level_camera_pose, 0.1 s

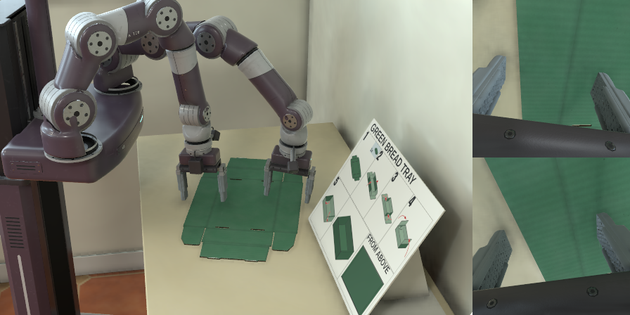R -96 953 1653, 7 99 -8, 97 -8 -23, 94. L 118 947 1647, -7 99 7, -97 -9 24, 94. Base. Camera 980, -1 46 89, 100 1 0
R476738663507599492597492477094 L530737662493599507403491524094 B500500500

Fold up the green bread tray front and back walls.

R476741663507599493597491477094 L529740662493599507403491523094
